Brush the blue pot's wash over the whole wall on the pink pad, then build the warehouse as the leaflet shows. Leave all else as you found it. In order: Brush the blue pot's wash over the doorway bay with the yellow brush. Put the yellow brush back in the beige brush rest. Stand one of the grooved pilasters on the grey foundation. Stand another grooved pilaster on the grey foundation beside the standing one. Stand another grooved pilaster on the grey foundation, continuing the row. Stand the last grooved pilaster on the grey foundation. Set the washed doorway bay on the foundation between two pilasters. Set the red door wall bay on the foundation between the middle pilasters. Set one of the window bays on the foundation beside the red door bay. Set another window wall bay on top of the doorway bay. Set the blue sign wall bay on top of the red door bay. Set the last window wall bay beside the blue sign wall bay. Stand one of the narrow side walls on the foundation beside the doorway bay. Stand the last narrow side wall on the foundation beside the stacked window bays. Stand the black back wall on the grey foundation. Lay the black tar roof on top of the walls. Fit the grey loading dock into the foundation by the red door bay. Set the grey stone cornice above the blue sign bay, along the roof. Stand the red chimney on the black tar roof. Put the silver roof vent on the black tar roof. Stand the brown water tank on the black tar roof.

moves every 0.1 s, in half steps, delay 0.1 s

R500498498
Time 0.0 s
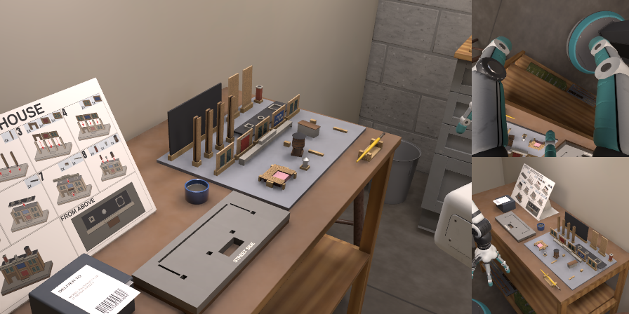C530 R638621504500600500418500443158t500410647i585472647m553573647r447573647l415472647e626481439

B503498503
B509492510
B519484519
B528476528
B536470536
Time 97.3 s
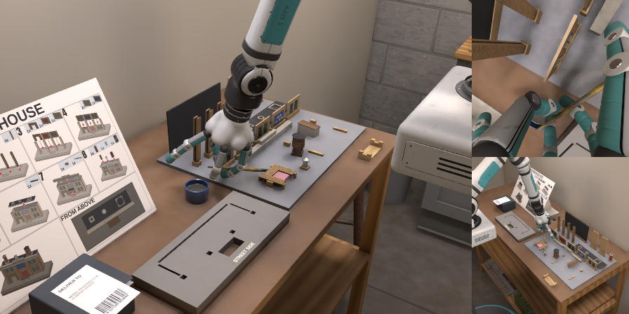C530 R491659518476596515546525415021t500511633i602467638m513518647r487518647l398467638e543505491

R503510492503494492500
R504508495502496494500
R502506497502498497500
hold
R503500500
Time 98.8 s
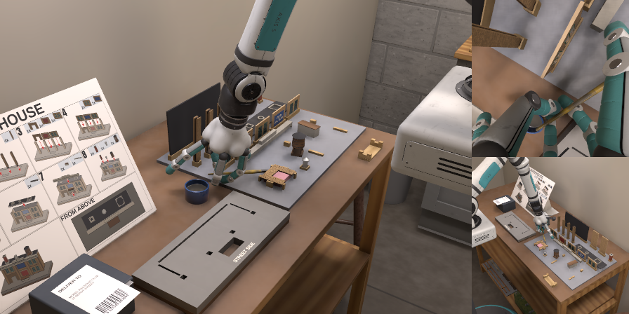C530 R491661517480597517550525417017t500511633i602467638m511516647r489516647l398467638e541507489

Rm498497500
Rm499498500
hold
hold
Rt500491507
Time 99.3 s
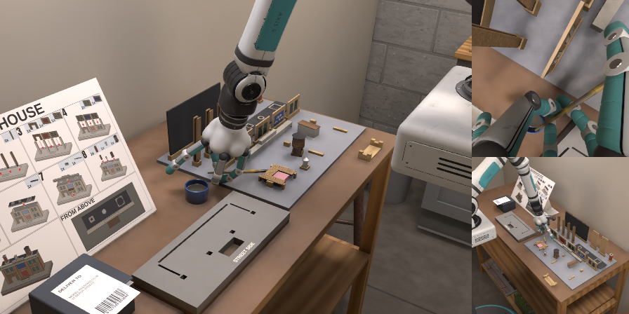C530 R491661517480597517550525417014t500511633i602467638m510514647r490514647l398467638e541507489

hold
Rt500490507
Rt500494504
hold
hold
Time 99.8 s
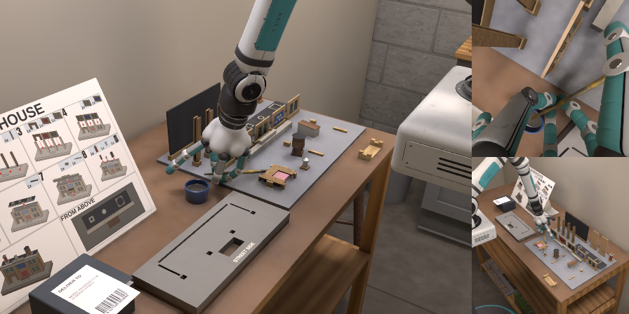C530 R491661517480597517550525417007t500499642i602467638m510513647r490514647l398467638e541507489

hold
hold
hold
R502500497500498500500
R503500492500496500500
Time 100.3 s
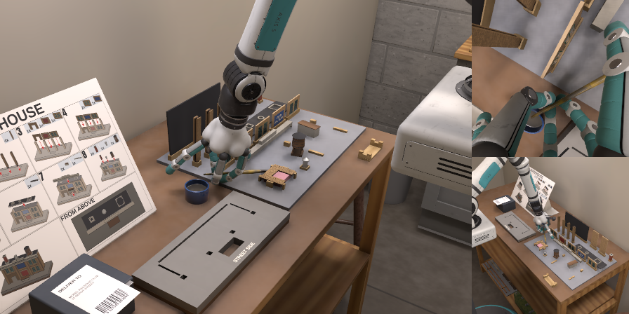C530 R491661516480597517551525417007t500499642i602467638m510513647r490514647l398467638e541507489

R503500492500496500500
R503498492500496500500
R503500492
R502502491501496498500
R503504492
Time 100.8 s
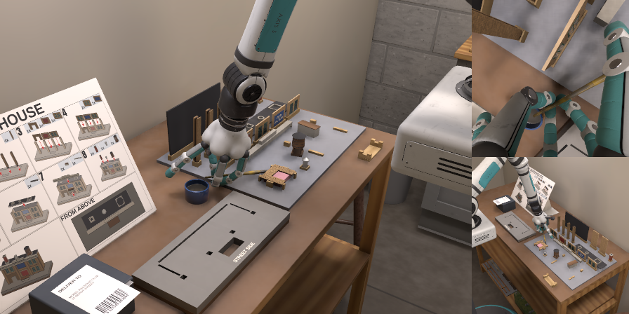C530 R491662514480597516554524419007t500499642i602467638m510513647r490514647l398467638e541507488

R502504494498496499500
R502504497
R501504498500498500500
R501506498
R502504497
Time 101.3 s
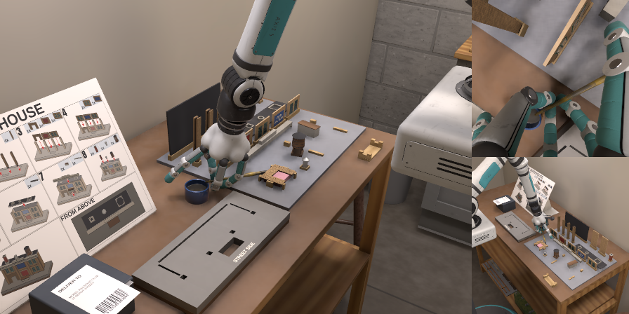C530 R490663513481597515556524421007t500499642i602467638m510513647r490514647l398467638e540509488

R503502500
hold
hold
hold
Rt500496501
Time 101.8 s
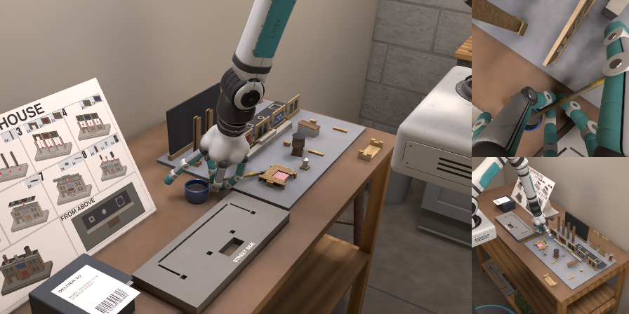C530 R490664513481597515556524421007t500499642i602467638m510513647r490514647l398467638e539509488

hold
Rt500496501
Rt500496501
Rt500495501
Rt500495501
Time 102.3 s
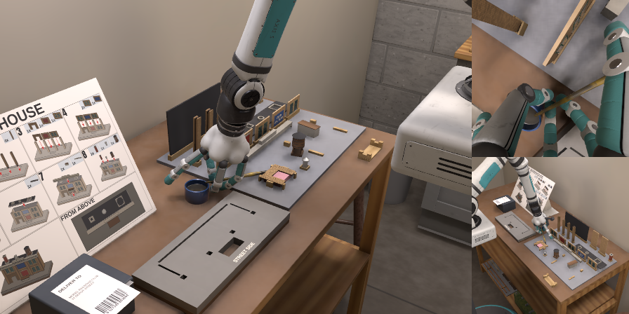C530 R490664513481597515556524421011t500492644i602467638m510513647r490514647l398467638e539509488

Rt500494502
Rt500493502
Rt500493502
hold
Rt500497501
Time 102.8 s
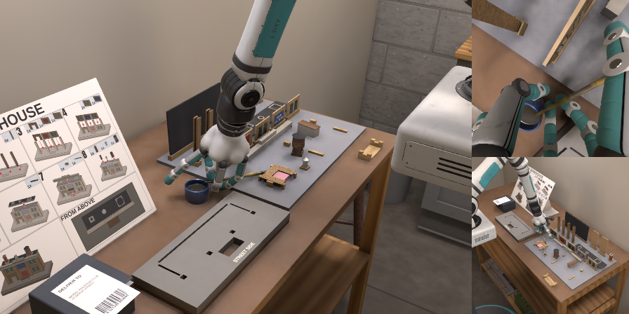C530 R490664513481597515556524421017t500483646i602467638m510513647r490514647l398467638e539509488

hold
R504498498
R505496496
R508494493
R510488493
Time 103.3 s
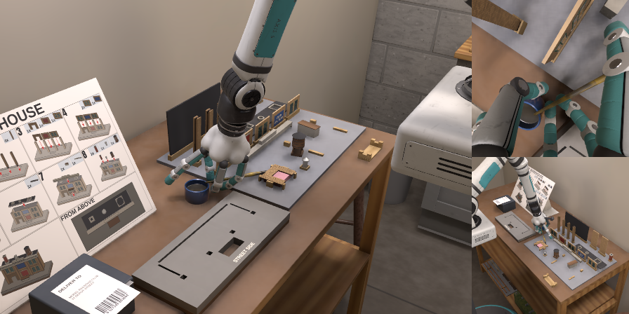C530 R491663512481597515556524421018t500482647i602467638m510513647r490514647l398467638e540509488

R512480491
R512472491
R512466494
R511464495500500503500
R511466495500502503500
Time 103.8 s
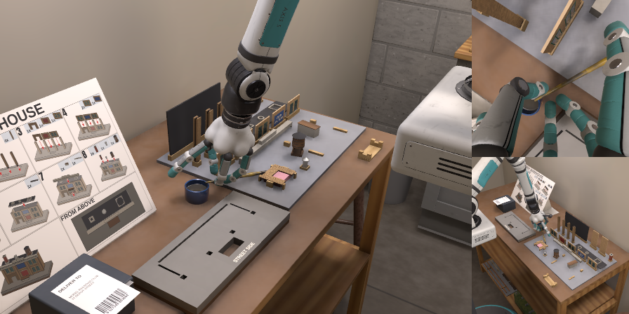C530 R493656510480597516556525421018t500482647i602467638m510513647r490514647l398467638e544502485

R508470496500502503500
R508474496500502503500
R507484498500502503500
R506494499
hold
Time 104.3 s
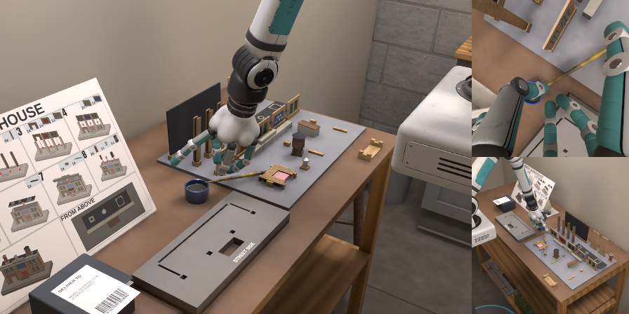C530 R494651509478596516554526420018t500482647i602467638m510513647r490514647l398467638e547497484

hold
hold
hold
R503498502
hold
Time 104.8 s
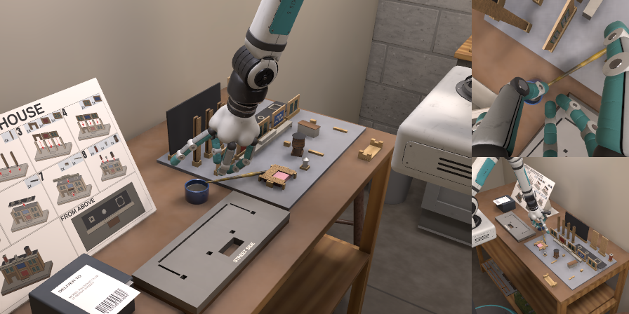C530 R494651510478596516554526420018t500482647i602467638m510513647r490514647l398467638e547497484

hold
hold
Rt500494502i501500499m503505502r497505502l499500499
Rt500472507i505498496m519527507r485521507l495498496
Rt500442504i509497493m530541505r467546505l491497493
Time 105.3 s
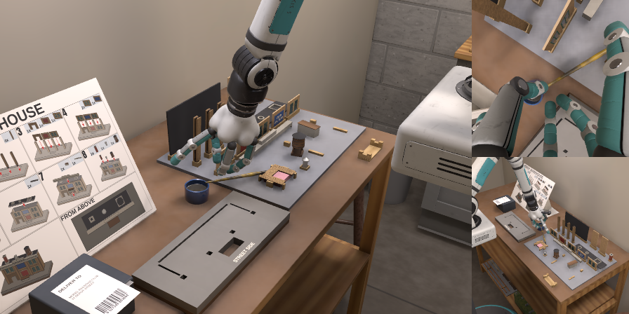C530 R494651510478596517554526420033t500474650i603467637m514520650r486519649l397467637e547497484

Rt500440498i510497492m535548498r464549498
Rt500458494m527536494r472538494l493498495
Rt500479494m518524493r484522493l496499496
Rm509512496r492511496
hold
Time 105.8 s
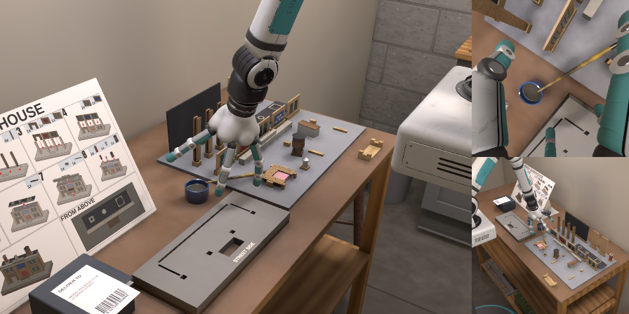C530 R494651510478596517554526420158t500411647i612464630m552571647r449571648l388464630e547497484

Rt500498499
Rl499500500
Rt500509500m498498500r502498500
R502500501t500513500m496495500r504495500
Rt500512500m494492500r506492500l501500501
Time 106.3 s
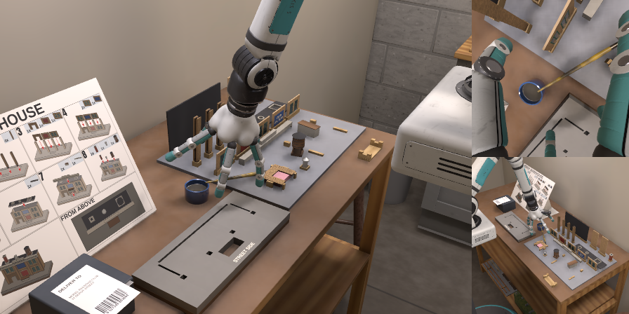C530 R494651510478596517554526420154t500418647i612464629m551570647r450570647l386463629e547498484

Rt500508499m494492499r506491499
Rt500506500m494492500r506491500
Rt500505500m494492500r506492500
Rt500504500m494491500r506492500
Rt500505500m494491500r507491500
